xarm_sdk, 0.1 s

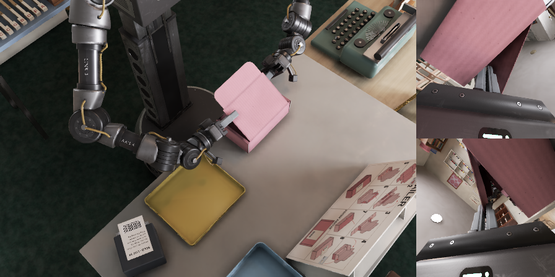R 473 -142 122, 4 100 -4, -53 -1 -85, 5. L 451 13 98, 11 -99 -5, 53 2 85, 4. Camera 969 -687 1270, -38 32 -87, 72 69 -6
right.set_servo_cartesian([472.7, -141.8, 122.2, -92.7, 31.6, -3.5])
right.set_gripper_position(42)
left.set_servo_cartesian([450.9, 13.4, 98.0, 93.1, 31.9, 8.0])
left.set_gripper_position(28)

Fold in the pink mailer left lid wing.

right.set_servo_cartesian([472.3, -142.0, 120.4, -92.9, 31.8, -3.3])
right.set_gripper_position(0)
left.set_servo_cartesian([436.1, 67.0, 113.6, 93.1, 32.0, 8.1])
left.set_gripper_position(54)
